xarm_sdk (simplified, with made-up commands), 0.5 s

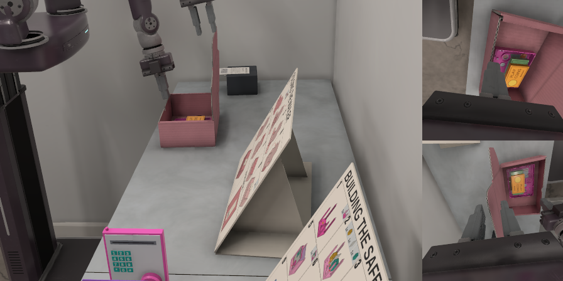R 535 -93 338, 18 3 -98, -98 2 -18, 30. L 385 32 108, 19 -10 -98, 98 2 19, 0. Base. Camera 659 -1526 666, -8 90 -42, 100 6 -5
right.set_servo_cartesian([535.1, -93.1, 337.9, -169.8, 1.7, -91.0])
right.set_gripper_position(274)
left.set_servo_cartesian([385.1, 32.0, 107.5, 169.2, 5.7, 89.8])
left.set_gripper_position(0)
base.move(0.0, 0.0, 0.0)

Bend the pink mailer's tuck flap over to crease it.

right.set_servo_cartesian([544.2, -86.0, 337.1, -169.5, 2.0, -89.7])
left.set_servo_cartesian([384.7, 31.9, 107.6, 169.2, 5.7, 89.8])
